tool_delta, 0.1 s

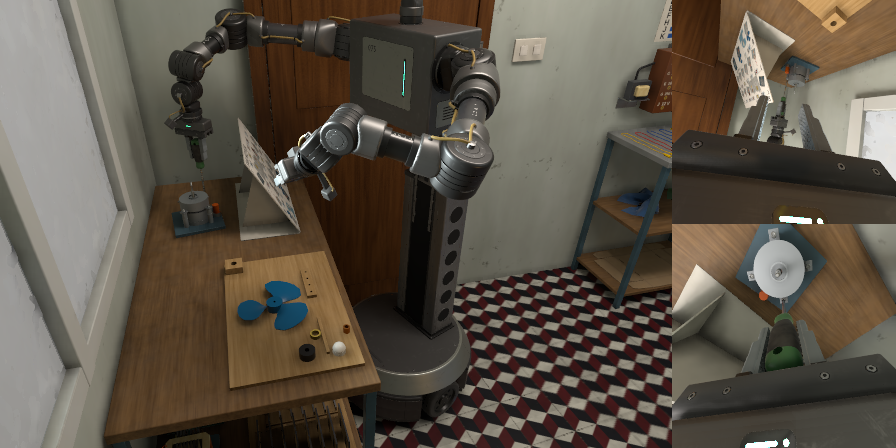R -457 617 1466, 0 100 0, -94 0 34, 33. L -126 515 1069, -45 62 64, -82 0 -57, 40. Base. Camera 842, -1 52 86, 100 2 0

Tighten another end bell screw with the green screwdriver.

R501498503500500565487 L500500500500500500500 B500500500
